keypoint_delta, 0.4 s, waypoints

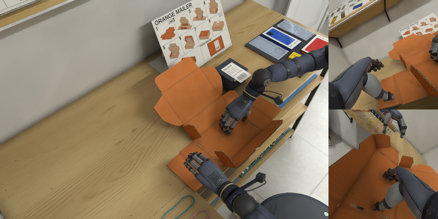R 290 988 748, -2 100 0, -77 -2 -63, 84, tips 13 -4 124, 21 96 125, 4 95 125, -13 97 121, -28 98 106. L 128 925 525, -25 77 59, 60 60 -53, 84, tips 15 3 124, 21 -97 126, 4 -96 125, -12 -97 122, -28 -97 106. Base. Camera 1855, 0 76 65, 100 0 0

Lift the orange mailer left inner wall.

R504509503495502494502500500t502502500i500500500m500501500r500500500l500500500 L548540481433481519447456479t500500500m500500500r500500500l500500500 B500500500
